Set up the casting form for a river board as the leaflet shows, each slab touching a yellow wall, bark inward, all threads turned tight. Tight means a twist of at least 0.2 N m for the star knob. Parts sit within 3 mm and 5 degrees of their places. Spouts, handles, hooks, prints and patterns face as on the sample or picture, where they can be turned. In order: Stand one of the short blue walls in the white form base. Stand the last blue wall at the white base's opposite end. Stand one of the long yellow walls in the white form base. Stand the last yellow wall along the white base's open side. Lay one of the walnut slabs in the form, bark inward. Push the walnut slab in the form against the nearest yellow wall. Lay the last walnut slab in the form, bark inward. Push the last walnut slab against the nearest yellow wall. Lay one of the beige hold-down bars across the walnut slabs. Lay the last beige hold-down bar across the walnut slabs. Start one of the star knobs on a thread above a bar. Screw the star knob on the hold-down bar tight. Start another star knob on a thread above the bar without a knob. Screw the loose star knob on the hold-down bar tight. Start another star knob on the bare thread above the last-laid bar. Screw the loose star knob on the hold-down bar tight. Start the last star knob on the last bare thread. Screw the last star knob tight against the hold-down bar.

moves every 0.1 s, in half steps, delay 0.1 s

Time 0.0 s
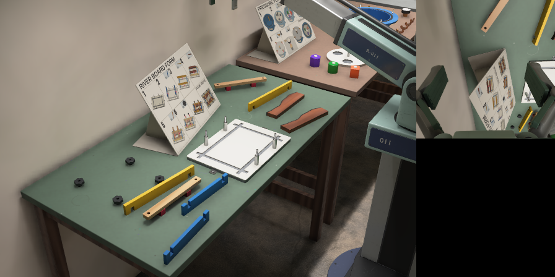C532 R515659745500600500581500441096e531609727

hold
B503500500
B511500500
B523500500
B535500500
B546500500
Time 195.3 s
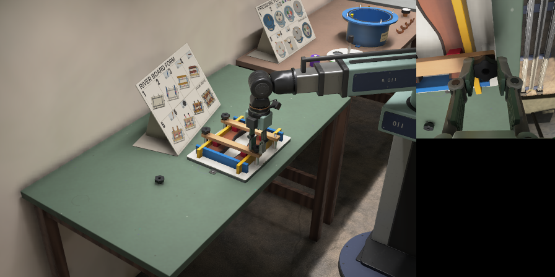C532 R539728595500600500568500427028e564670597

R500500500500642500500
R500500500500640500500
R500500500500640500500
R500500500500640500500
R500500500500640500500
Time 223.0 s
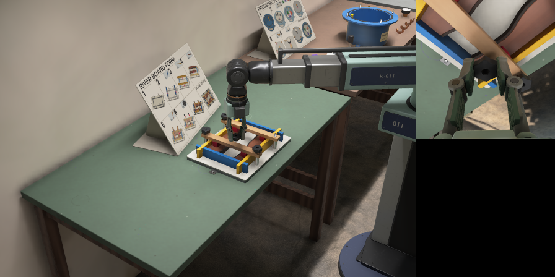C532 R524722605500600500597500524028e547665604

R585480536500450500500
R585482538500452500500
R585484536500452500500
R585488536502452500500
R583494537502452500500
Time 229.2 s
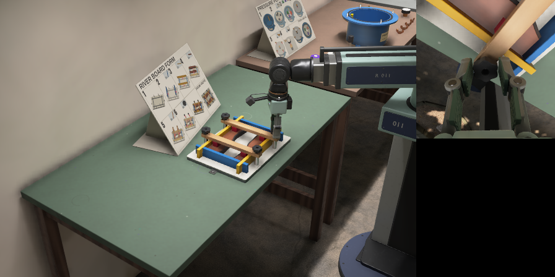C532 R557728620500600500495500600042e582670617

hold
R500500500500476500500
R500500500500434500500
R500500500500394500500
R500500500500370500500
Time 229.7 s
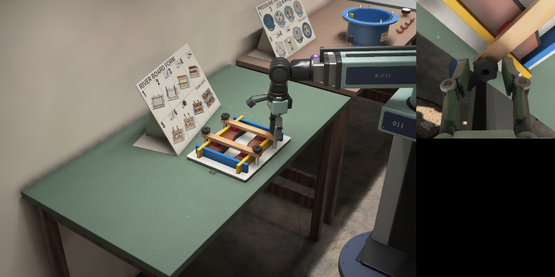C532 R557728620500600499475500597042e582670617

R500500500500362500500
R500500500500360500500
R500500500500360500500
R500500500500360500500
R500500500500360500500
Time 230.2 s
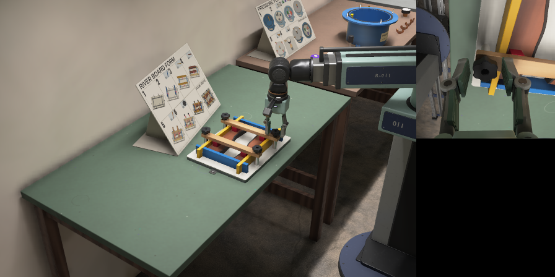C532 R557728620500600499405500532042e581670617

R500500500500360500500
R500500500500360500500
R500500500500360500500
R500500500500360500500
R500500500500360500500
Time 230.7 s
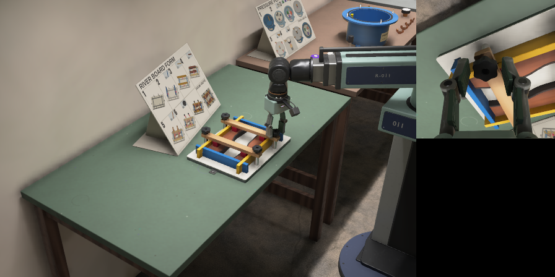C532 R557728620500600500422500438042e581670616

R500500500500360500500
R500500500500360500500
R500500500500360500500
R500498500500358500500
R500498500500358500500
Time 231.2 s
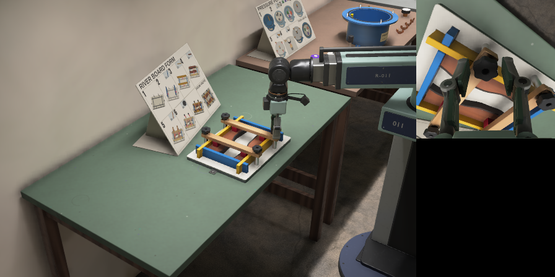C532 R557728620500600500511500401042e581670616

R500500500500358500500
R500500500500360500500
R500500500500360500500
R500500500500360500500
R500500500500360500500
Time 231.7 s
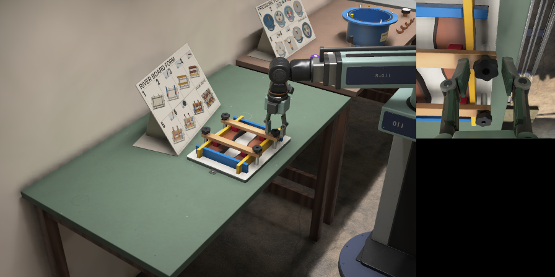C532 R557728620500600500590500456042e582670616

R500500500500360500500
R502500500500360500500
R502500500500384500500
R500500500500426500500
hold
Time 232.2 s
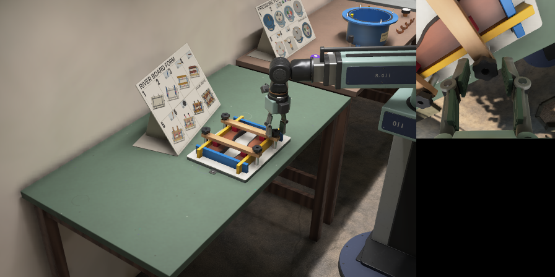C532 R557728620500600500588500547042e582670616

hold
R500500500500498500460
R500500500500500500460
R500500500500500500460
R500500500500500500467
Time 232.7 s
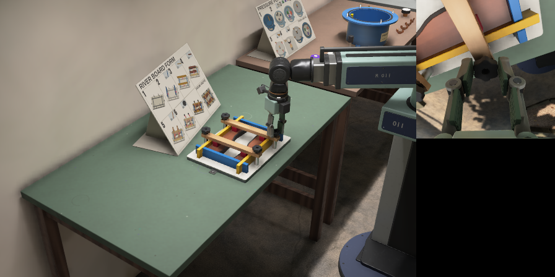C532 R557728620500600500584500555028e582670616

hold
hold
R500500500500524500500
R500500500500568500500
R500500500500608500500
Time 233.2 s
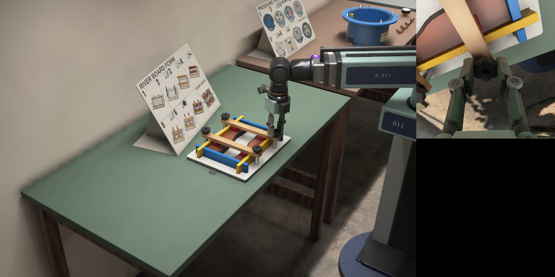C532 R557728620500600500587500549028e582670616

R500500500500630500500
R500500500500638500500
R500500500500640500500
R500500500500640500500
R500500500500640500500
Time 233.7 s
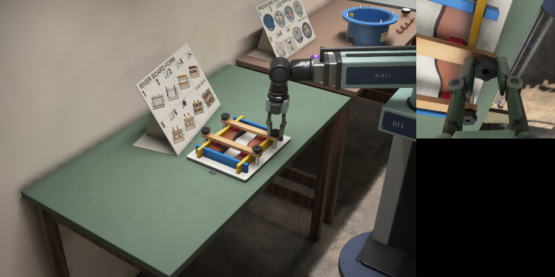C532 R557728620500600500592500460028e582670616

R500500500500640500500
R500500500500640500500
R500500500500640500500
R500500500500640500500
R500500500500642500500
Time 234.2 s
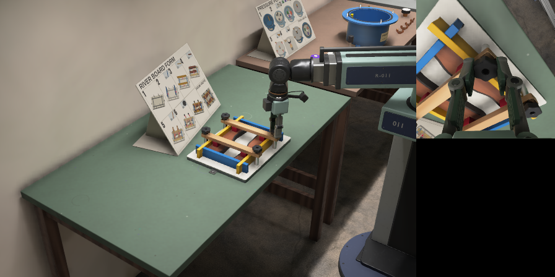C532 R557728620500600500516500401028e582670616

R500500500500642500500
R500500500500642500500
R500500500500640500500
R500500500500640500500
R500500500500640500500
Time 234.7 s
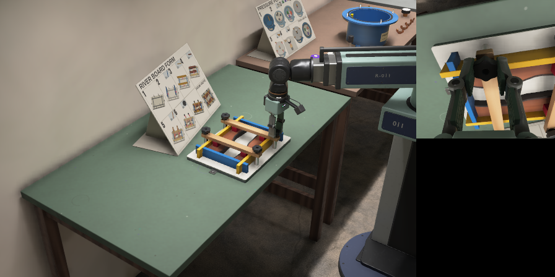C532 R557728620500600500425500434028e582670616

R500500500500640500500
R500500500500640500500
R500500500500640500500
R500500500500640500500
R500500500500642500500
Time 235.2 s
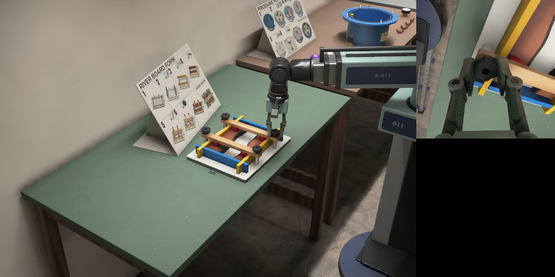C532 R557728620500600500404500528028e582670616

R500500500500642500500
R500500500500642500500
R500500500500640500500
R500500500500616500500
R500500500500574500500
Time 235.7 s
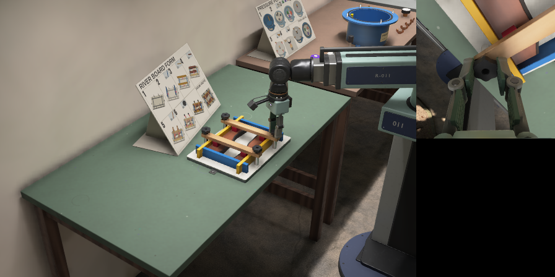C532 R557728620500600500473500596028e582670616

hold
hold
hold
hold
R500500500500500500514
hold
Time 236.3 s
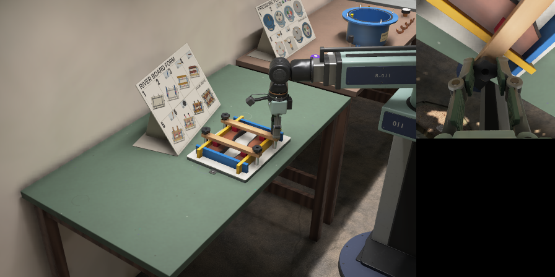C532 R557728620500600500495500600028e582670616

hold
hold
R500500500500492500500
R500500500500454500500
R500500500500412500500
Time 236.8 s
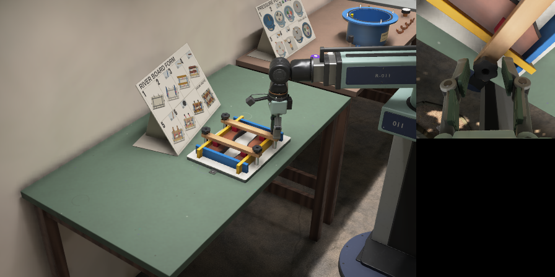C532 R557728620500600500494500600042e582670616

R500500500500380500500
R500500500500366500500
R500500500500362500500
R500500500500360500500
R500500500500360500500
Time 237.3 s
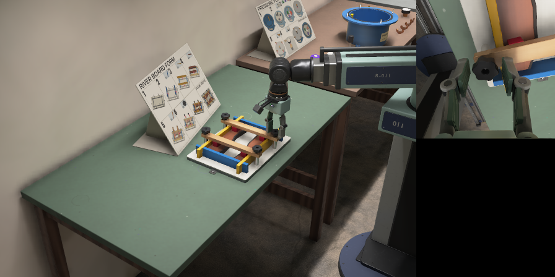C532 R557728620500600500426500567042e582670616

R500500500500358500500
R500500500500358500500
R500500500500360500500
R500500500500360500500
R500500500500360500500
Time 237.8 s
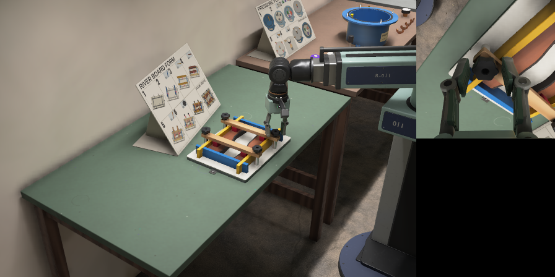C532 R557728620500600500404500473042e582670616

R500500500500360500500
R500500500500360500500
R500500500500360500500
R500500500500360500500
R500500500500360500500
